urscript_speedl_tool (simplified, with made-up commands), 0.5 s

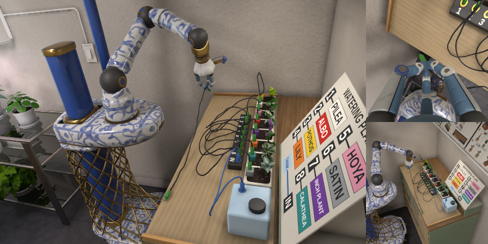R 60 465 1116, 11 94 33, -36 34 -87, 0, tips 0 -8 146, 5 2 148, -8 3 149. Base. Camera 661, -6 50 87, 99 11 0

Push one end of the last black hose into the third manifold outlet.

speedl(in_tool([0.206, 0.025, -0.088, -0.57, 0.04, 0.41]), a=5)
rq_move(202)
set_thumb([0.000, 0.006, -0.006])
set_index([-0.006, -0.002, -0.008])
set_middle([0.006, -0.004, -0.008])
set_base([0.000, 0.000, 0.000])
